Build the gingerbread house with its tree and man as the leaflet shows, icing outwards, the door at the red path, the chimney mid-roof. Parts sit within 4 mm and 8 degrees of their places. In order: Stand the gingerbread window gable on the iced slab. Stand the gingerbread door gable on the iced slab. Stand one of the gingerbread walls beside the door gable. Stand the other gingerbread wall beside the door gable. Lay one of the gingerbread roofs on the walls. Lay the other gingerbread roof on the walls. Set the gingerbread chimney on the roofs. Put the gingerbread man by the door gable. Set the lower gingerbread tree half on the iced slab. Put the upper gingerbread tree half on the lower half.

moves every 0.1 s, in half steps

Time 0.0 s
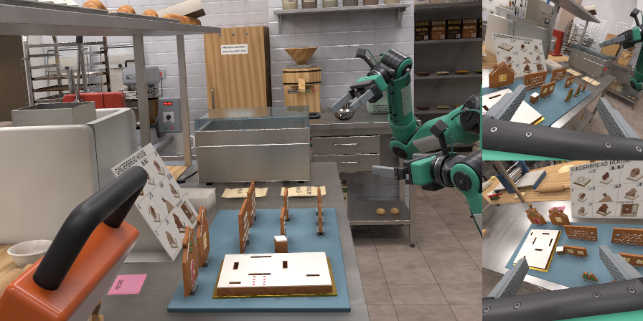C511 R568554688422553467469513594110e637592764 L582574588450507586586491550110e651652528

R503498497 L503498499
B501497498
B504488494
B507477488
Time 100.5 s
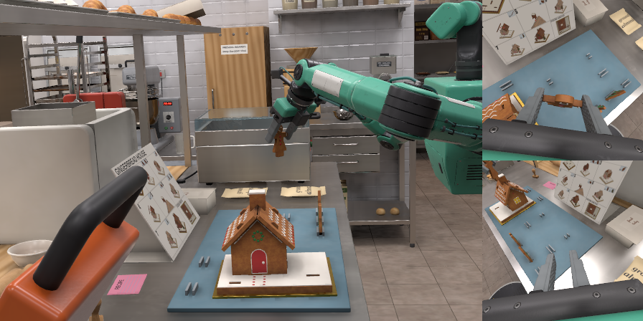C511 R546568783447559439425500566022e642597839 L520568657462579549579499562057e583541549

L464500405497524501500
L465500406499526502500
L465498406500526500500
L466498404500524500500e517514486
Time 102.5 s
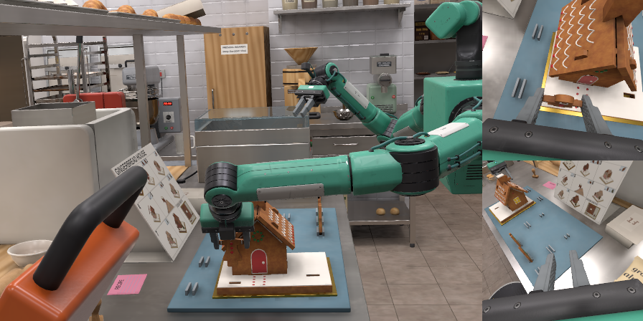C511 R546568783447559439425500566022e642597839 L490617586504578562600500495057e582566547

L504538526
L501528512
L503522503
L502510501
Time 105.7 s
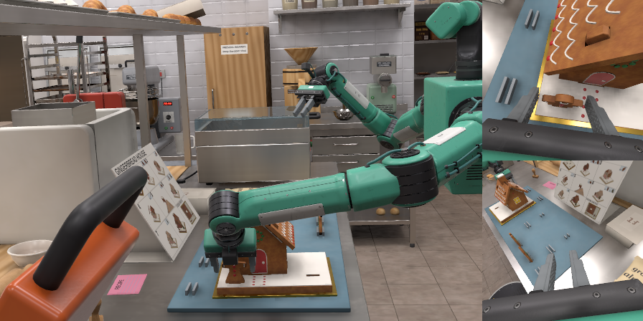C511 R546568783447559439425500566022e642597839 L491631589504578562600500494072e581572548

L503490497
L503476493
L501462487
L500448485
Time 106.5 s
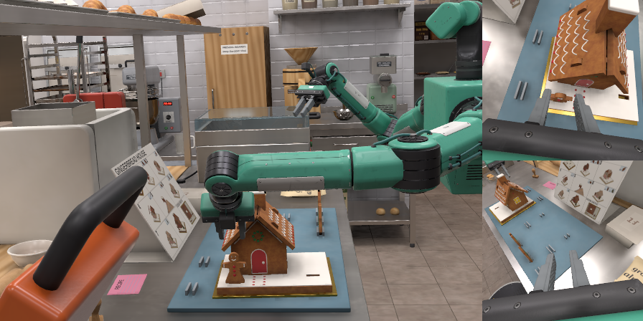C511 R546568783447559439425500566022e642597839 L491607585503578562600500494036e582565546

L507396508e499460502
L515400520e500464500
L526414540
L538432561
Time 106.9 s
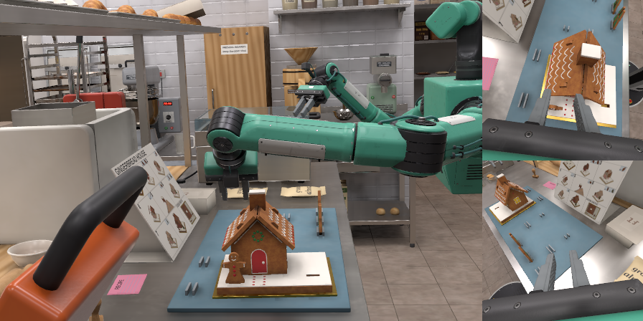C511 R546568783447559439425500566022e642597839 L494587591503578562600500494036e584557545

L549454577
L552472585
L554488590500502500500
L556498591e510498493
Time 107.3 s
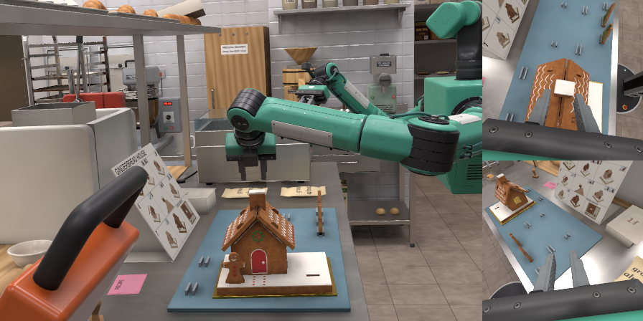C511 R546568783447559439425500566022e642597839 L506582610504579561600500494036e588555542

L556506591503502499500e506496496
L555512588503502499500
L555518588
L553526587500502500500
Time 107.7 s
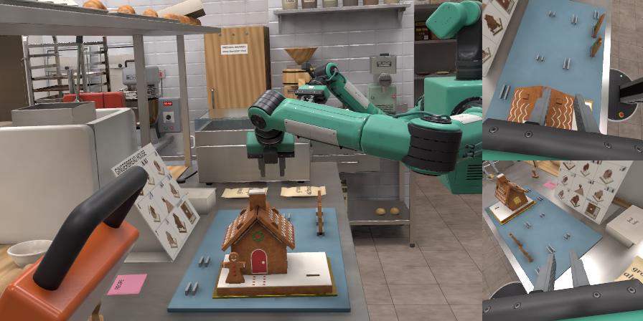C511 R546568783447559439425500566022e642597839 L518585630505579562600500493036e589555541

L552532585
L552536585
L551540582502502501500e480502515
L550544579
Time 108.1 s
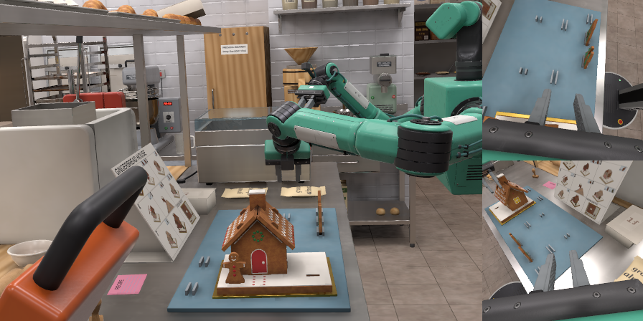C511 R546569783447559439425500566022e642597839 L528594649505579561600500492036e586556543

L548548578
L547552576
L547550576500502500500
L550550575
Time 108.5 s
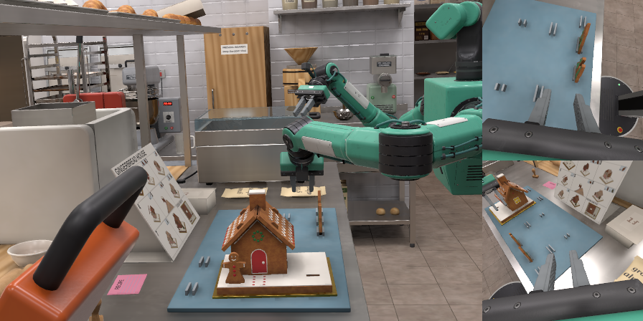C511 R546568783447559439425500566022e642597839 L539606666506579561600500491036e579559549

L549548577
L549546577e453510547
L547536571e456502550
L542520563503502499500
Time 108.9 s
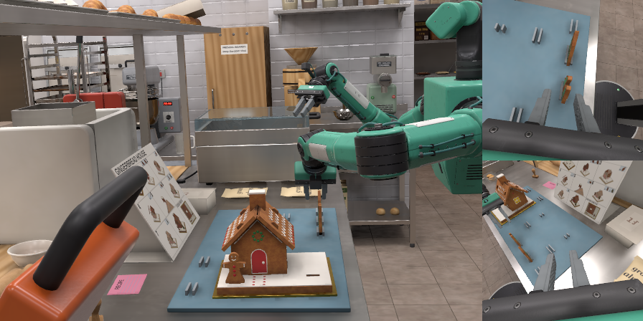C511 R546568783447559439425500566022e642597839 L549615683506579561600500490036e570561559

L531514544
L518518523500500500500
L509516509
L504508502
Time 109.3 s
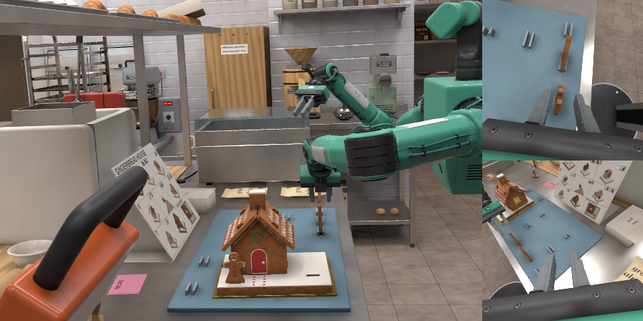C511 R546568783447559439425500566022e642597839 L552619689507579561599500490036e566563564

hold
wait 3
L502498496
hold
L502498496
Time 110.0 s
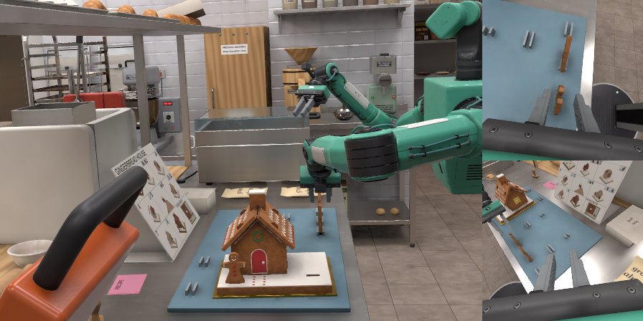C511 R546568783447559439425500566022e642597839 L552619688506579561599500490036e566563564

hold
hold
hold
L504510502
L502520505
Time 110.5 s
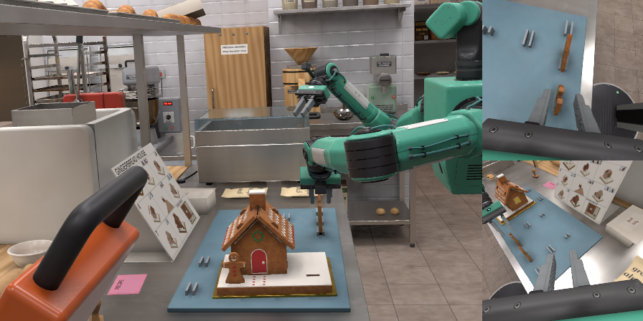C511 R546568783447559439425500566022e642597839 L552620689507579561599500490036e566563564

L500526509
L502530510
L503528508
L502524505
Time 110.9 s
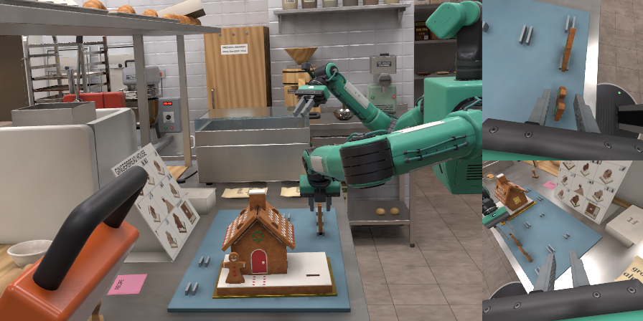C511 R546568783447559439425500566022e642597839 L552627691507579561599500490036e564567567

L503516503
L501510503e495498506
L502504501e497496503
hold
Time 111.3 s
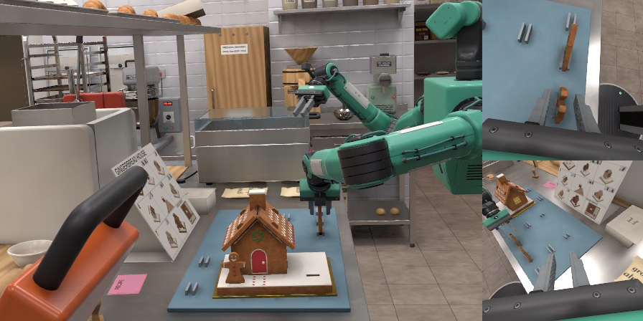C511 R546569783447559439425500566022e642597839 L552629692506579561599500490036e563567568

hold
L502498496500500500464
hold
hold
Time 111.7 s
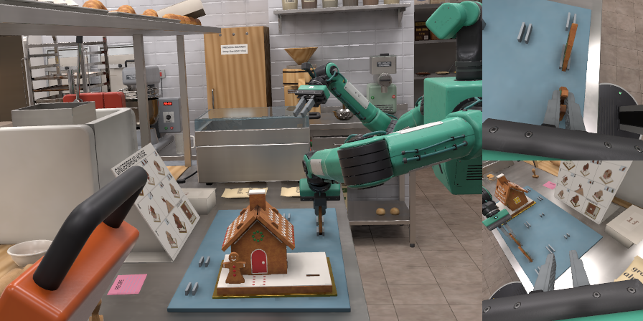C511 R546568783447559439425500566022e642597839 L552629692507579561599500490009e563567568

hold
L503498499
L503494499
L503490499
L503484499
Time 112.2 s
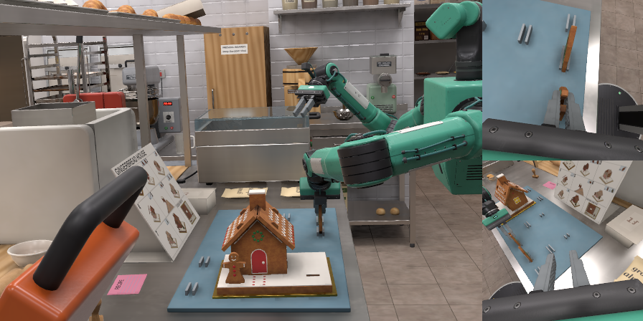C511 R546568783447559439425500566022e642597839 L552628692507579561599500490008e563567568

L503476499
L502470496
L502470496
L501474498
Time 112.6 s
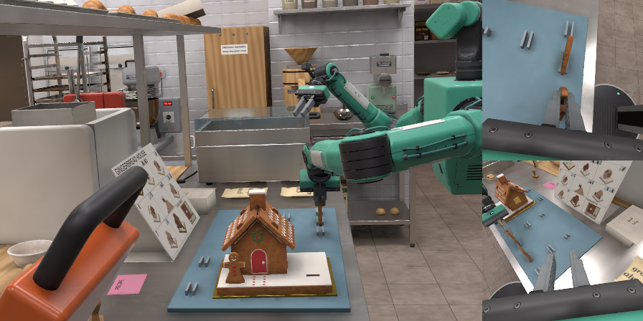C511 R546568783447559439425500566022e642597839 L552622692506579561599500490008e563564567

L503482499
L503490499
hold
hold
hold
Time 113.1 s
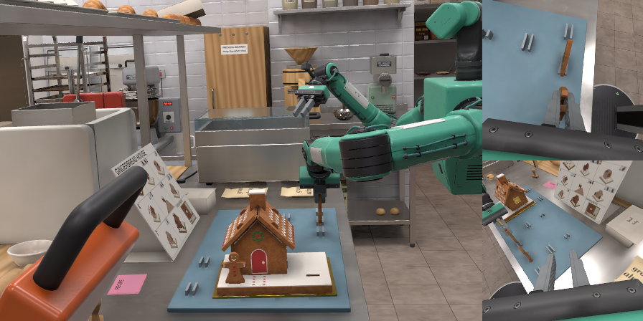C511 R546568783447559439425500566022e642597839 L552620692507579561599499490008e563563567

L507490484500494500500
L509482469500486500500
L508478453500478500500
L505478439500474500500e543484447
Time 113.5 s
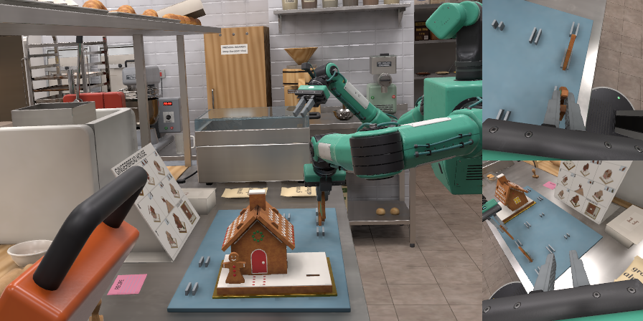C511 R546568783447559439425500566022e642597839 L553617684499579561600499503008e568561561

L501482430500468500500e553484436
Re496502498 L496488426500464500500e560490439
L493494422500464500500e564500441
L489494423500464500500e565500443
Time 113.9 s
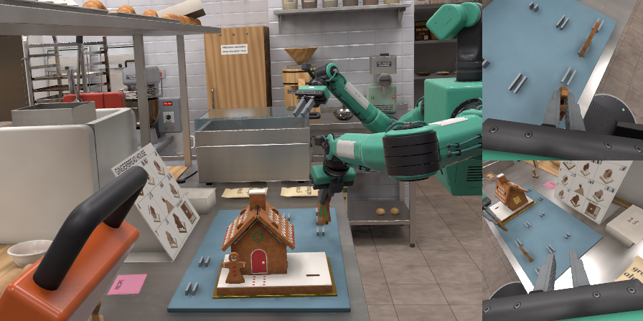C511 R546569783447559439425500566022e641598839 L552615668482579559596499530008e581559547

L486494424500464500500
L487498422500464500500
L487500422500462500500
L486498424500462500500
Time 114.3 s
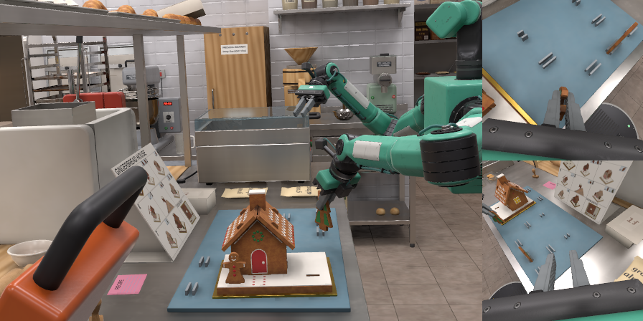C511 R546568783447559439425500566022e642597839 L548614650466579552583499556008e597560536

L484500423500464500500
L485500421498464499500
L488500420498462499500
L488500420500462500500
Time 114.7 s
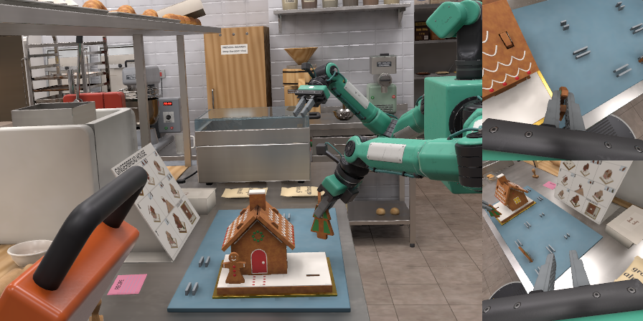C511 R546568783447559439425500566022e642597839 L545614633454579540564499577008e611561529

L488498420500464500500
L488498420500464500500
L488500420499462502500
L487500422500462500500
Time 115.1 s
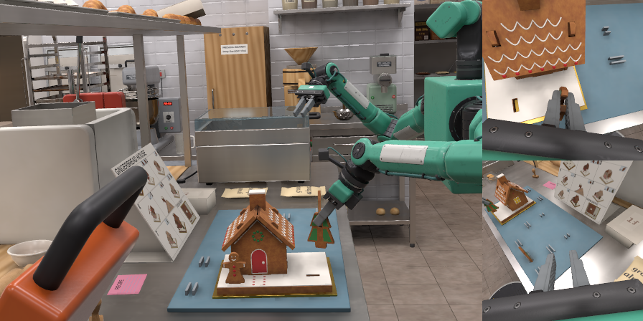C511 R546568783447559439425500566022e642597839 L541615615444579525540499592008e624562525

L485500421498464499500
L482500422498464499500
L477500428500466500500
L476502441500472500500
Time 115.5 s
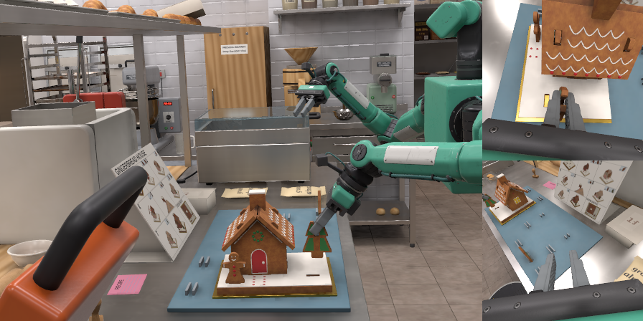C511 R546568783447559439425500566022e642597839 L536615598440579510514499599008e631562524

L480512456499478502500
L486522472499486502500
L493524486500494500500
L500518496
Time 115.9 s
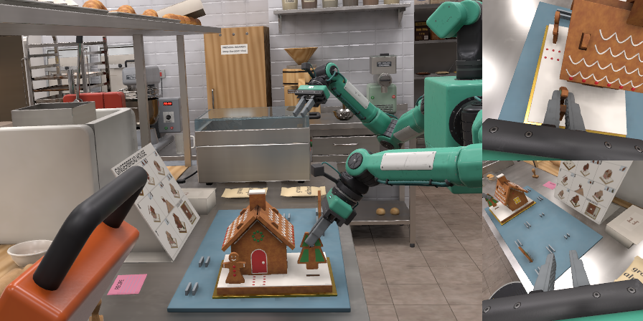C511 R546568783447559439425500566022e642597839 L533620593439579504506499600008e630562524

L503510499
hold
hold
L502498501
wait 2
L504498502
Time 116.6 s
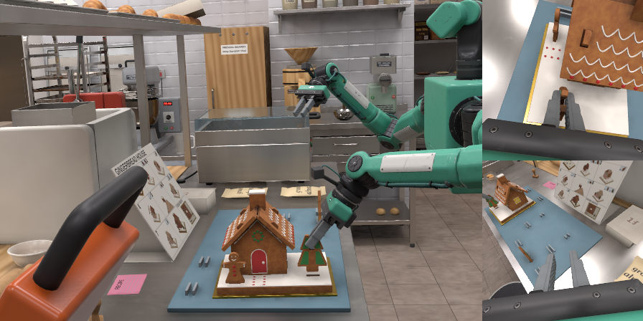C511 R546568783447559439425500566022e642597839 L533621593439579504506499600008e630562524

hold
L502498501
hold
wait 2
L502502501
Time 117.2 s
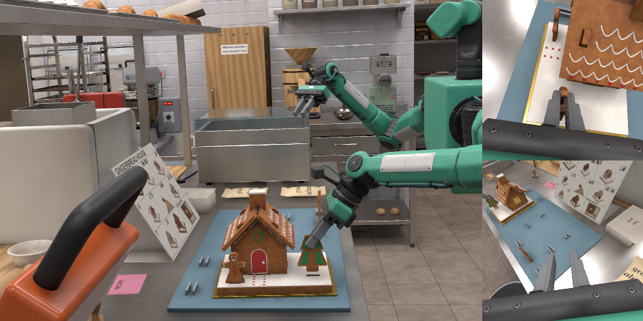C511 R546568783447559439425500566022e642597839 L534621593439579504506499600008e630562524

L504508500
L504510500
L503508499500498500500
L502508501
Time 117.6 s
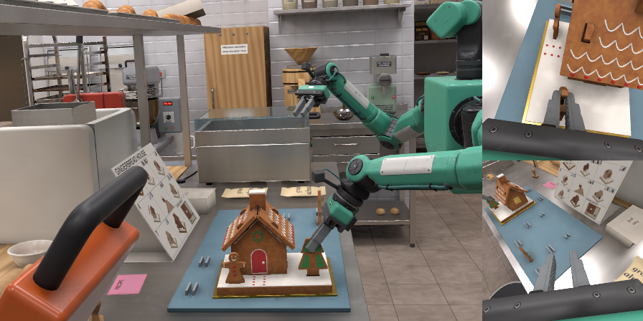C511 R546568783447559439425500566022e642597839 L534623593439579504505499600008e630562524

L502508501
L502508501
L502508501
L503508499
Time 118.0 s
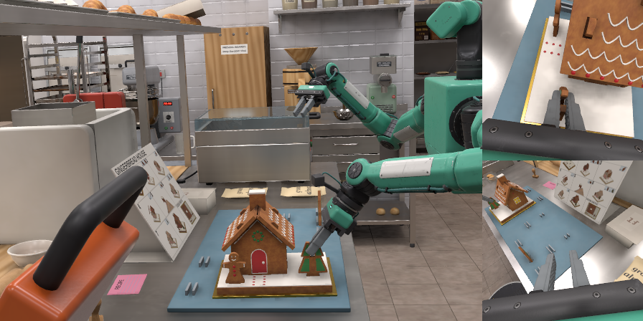C511 R546568783447559439425500566022e642597839 L534625593439579503505499600008e629563524

L503508499
L502508501
L502506501
hold
L503502499500500500500
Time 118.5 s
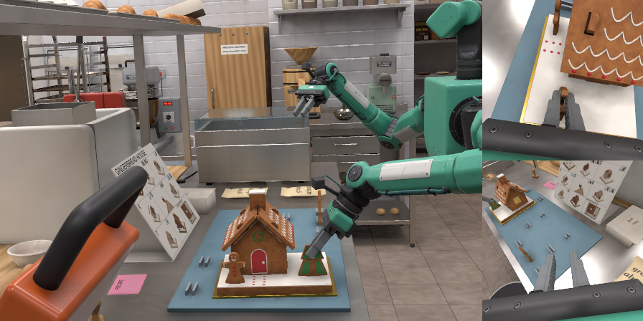C511 R546568783447559439425500566022e642597839 L534627593439579503505500600008e628563524

hold
hold
L503498499
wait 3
R507508485500496500514 L502498501500500500516
R508520468500492500500
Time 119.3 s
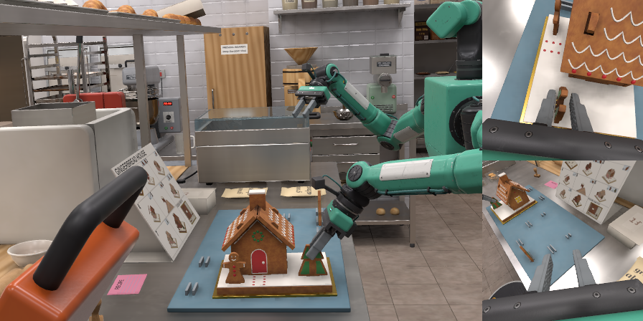C511 R546570781448559438423500564036e642597838 L534627594439579503505500600024e628563524

R509532451500488500500 L506488501
R513540438503484499500 L512474499
R515548428503480499500 L517458497
R514552421501478498500 L518444495499502502500
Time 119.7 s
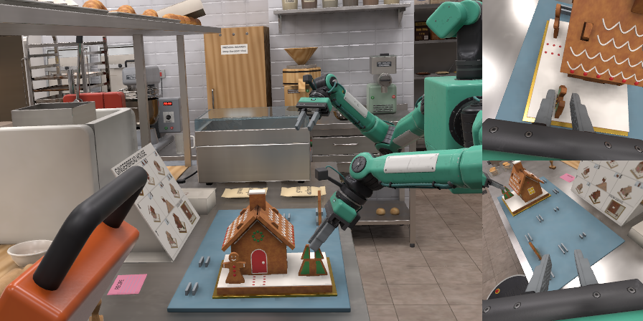C511 R548580766457560432415500553036e639603836 L536620593439579503505500600024e631562524

R514556419501478498500 L513432486499506506500
R515556417502476501500 L507422475500512509500
R514554419502476501500e468544464 L500412465501518512500
R514554419501478498500 L495408458502520516500
